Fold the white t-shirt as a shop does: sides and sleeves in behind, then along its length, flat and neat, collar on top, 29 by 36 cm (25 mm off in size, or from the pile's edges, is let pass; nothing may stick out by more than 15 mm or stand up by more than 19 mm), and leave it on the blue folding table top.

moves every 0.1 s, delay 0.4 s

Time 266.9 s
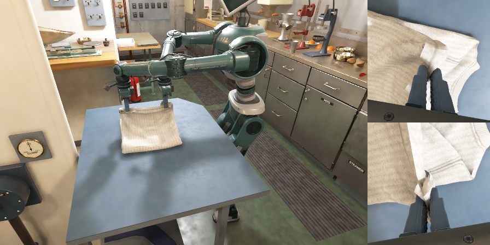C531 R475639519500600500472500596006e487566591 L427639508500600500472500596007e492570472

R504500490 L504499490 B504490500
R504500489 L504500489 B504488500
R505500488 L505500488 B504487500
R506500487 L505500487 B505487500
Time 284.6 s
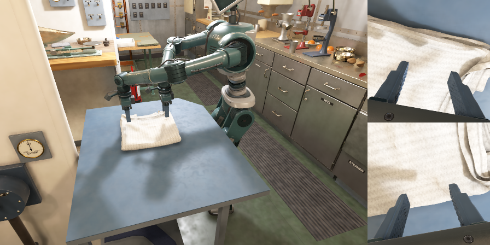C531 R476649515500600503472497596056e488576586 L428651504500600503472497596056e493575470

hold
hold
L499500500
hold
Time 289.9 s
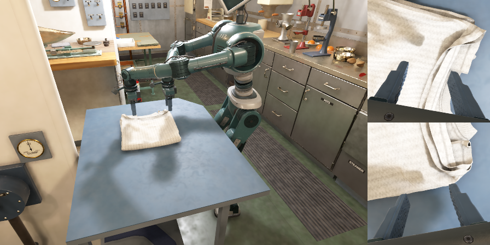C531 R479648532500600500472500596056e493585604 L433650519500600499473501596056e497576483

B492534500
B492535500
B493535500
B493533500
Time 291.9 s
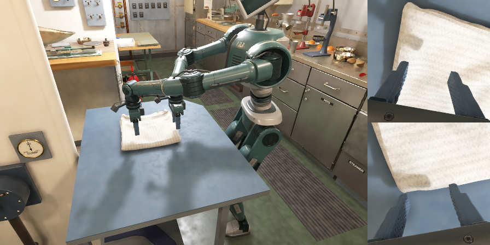C531 R490648488500600500472500596056e504585561 L444650475500600499473500596056e508576440

R501497498500515500500 L498497494500486500500
R501497498500516500500 L498497494500484500500
R501497498500516500500 L498497494500483500500
R501497498500516500500 L498497494501483500500
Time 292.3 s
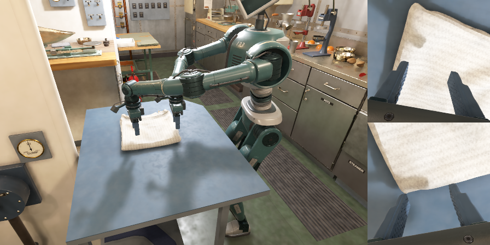C531 R490648487500600500485500599056e504585561 L443649473500600499461501592056e508575439

R501497498500517500500 L498497494501483500500
R501498497500517500500 L498498494500483500500
R501498497500516500500 L499498495500483500500
R501498498500516500500 L499498495500484500500
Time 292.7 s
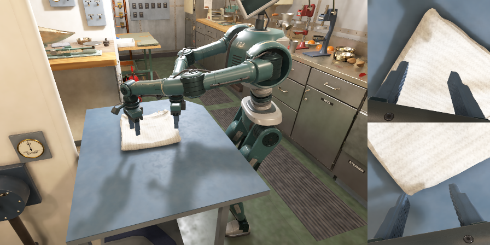C531 R491646487500600500510500600056e504585560 L443648471500600500439500579056e508575438

R501498498500516500500 L499498496500484500500
R501498498500517500500 L498498496500483500500
R500498498500517500500 L498499496500483500500
R500499498500516500500 L499499496500484499500
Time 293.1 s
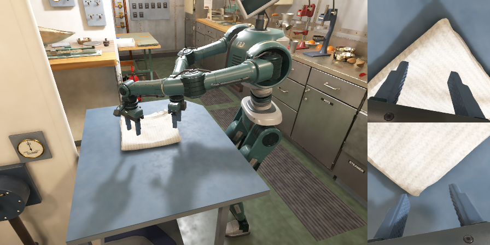C531 R491645485500600500535500594056e504585559 L442647468500600500420500561056e509574437

R501500498500516500500 L500499496500484499500
R500500498500517500500 L500500497500483500500
R500500498500517500500 L499500497500483500500
R500500498501516500500 L499500498500484500500
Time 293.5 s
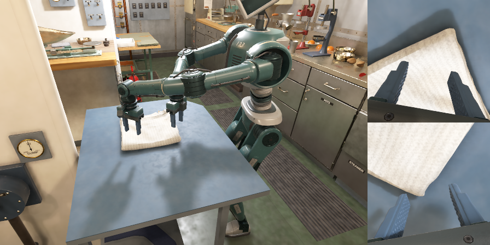C531 R492645485500600500558500582056e505585559 L441646466500600500408500538056e509574437

R500500498501516500500 L499500498500484500500
R500500498500517500500 L500500498500484500500
R500500498500517500500 L500500498500483500500
R499499498500516500500 L499500498500483500500
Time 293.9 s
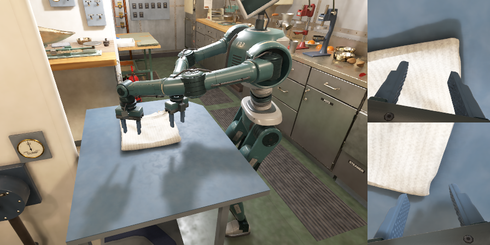C531 R492645484500600500577500564056e505586557 L441646465500600500401500513056e509574437

R499499497500516500500e502504498 L499500498500483500500
R499500497500517500500 L500500499500484500500
R499501498500517501500 L500500499500484500500
R499500498500516501500 L499500498500483500500
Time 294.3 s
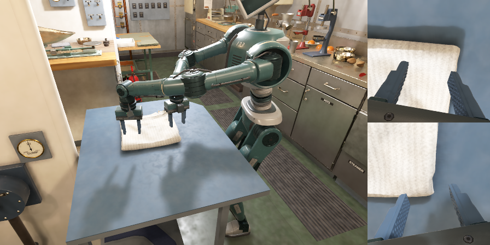C531 R492644483500600500591500542056e505586556 L441646464500600500401500487056e509574437

R499500497500516500500 L499500498500483500500
R499500497500517500500 L500500499500484500500
R499500498500517500500 L500500499500484500500
R499500498500516500500 L500500499500483500500
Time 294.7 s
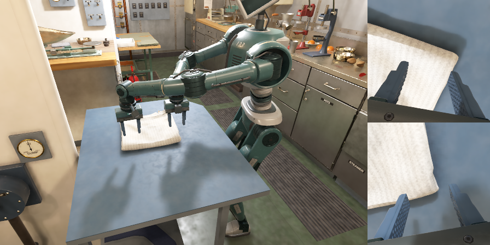C531 R491644482500600500598500517056e506588555 L440646464500600500408500462056e509574436

R499500497500516500500 L500500499500483500500
R499500497500517500500 L500500498500484500500
R498500497500517500500 L499500498500484500500
R498500497500516500500 L499501499500483500500
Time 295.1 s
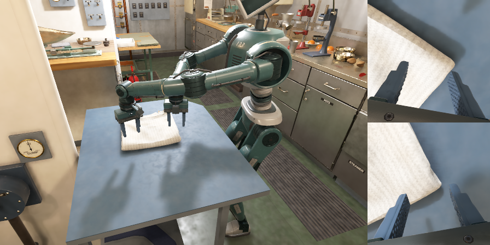C531 R491644481500600500600500491056e507588554 L440646463500600500421500439056e509574436

R499501497500516500500 L500501500500483499500
R499502497500517500500 L500501499500484500500
R498502497500517500500 L500502499501484500500
R498502497500516500500 L500503499501483500500
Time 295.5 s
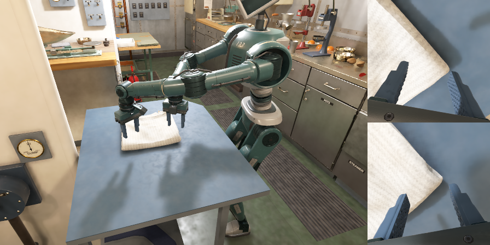C531 R490644479500600500594500466056e507589552 L440646462500600500439500421056e509574436

R498502497500516500500 L500503499500483500500
R498503497500517500500 L500502499500484500500
R498503497500517500500 L500502499500484500500
R498503496500516500500e504505494 L500503499500483500500
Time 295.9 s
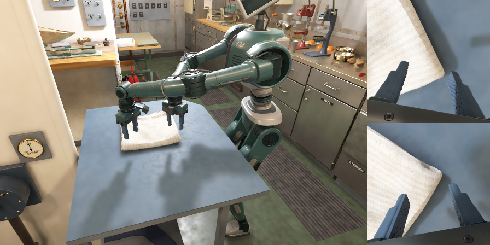C531 R489645478500600500582500443056e508589551 L440647462500600500461500408056e509575436

R497503496500516500500 L500504499500483500500
R498504496500517500500 L500504499500484499500
R497504497500517501500 L500504499500484499500
R498504497500516500500 L500504499500484500500
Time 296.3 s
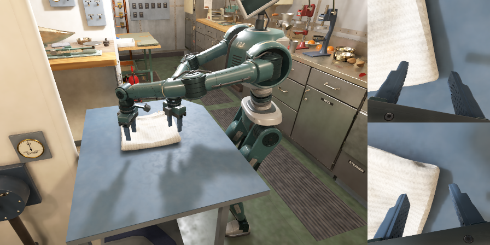C531 R488647476500600500565500424056e510591549 L440648461500600500486500401056e509575436

R498504497500514500500 L500504499500485500500
R498503497500513500500 L501503499500487500500e499498500
R498502498500510500500 L500502500500490500500
R499501498500506500500 L500501500500494500500
